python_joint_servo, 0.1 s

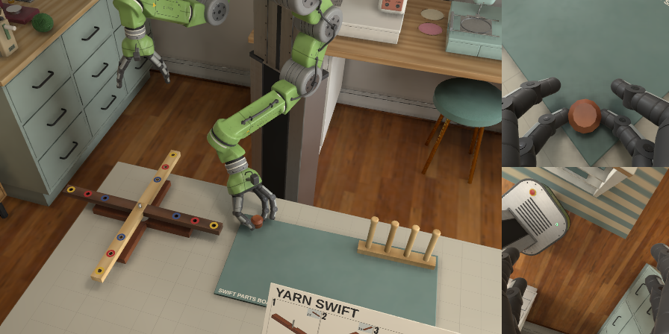R joints -2 -60 89 91 110 162 143, 336 -188 1065, 5 4 -100, 84 -54 2, 126, tips 18 -74 147, 18 74 147, -18 74 147, -18 -74 147. L joints 2 -39 47 81 109 99 -38, 359 363 888, 11 65 -75, 99 -16 0, 49, tips 19 33 146, 18 -33 146, -18 -22 148, -18 21 148. Torso joints 822. Base. Camera 968 1012 1991, -47 -52 -71, -74 68 -1
right.servo_j([-0.031, -1.045, 1.556, 1.581, 1.915, 2.823, 2.499])
right.gripper.move(0.126)
right.move_thumb(0.018, -0.074, 0.147)
right.move_index(0.018, 0.074, 0.147)
right.move_middle(-0.018, 0.074, 0.147)
right.move_ring(-0.018, -0.074, 0.147)
left.servo_j([0.030, -0.679, 0.817, 1.415, 1.907, 1.726, -0.666])
left.gripper.move(0.049)
left.move_thumb(0.019, 0.033, 0.146)
left.move_index(0.018, -0.033, 0.146)
left.move_middle(-0.018, -0.022, 0.148)
left.move_ring(-0.018, 0.021, 0.148)
torso.move(0.822)
base.move(0.000, 0.000, 0.000)

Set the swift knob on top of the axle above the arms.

right.servo_j([-0.031, -1.045, 1.555, 1.582, 1.916, 2.823, 2.499])
left.servo_j([0.030, -0.698, 0.844, 1.437, 1.895, 1.756, -0.698])
left.move_middle(-0.018, -0.007, 0.143)
left.move_ring(-0.018, 0.006, 0.143)
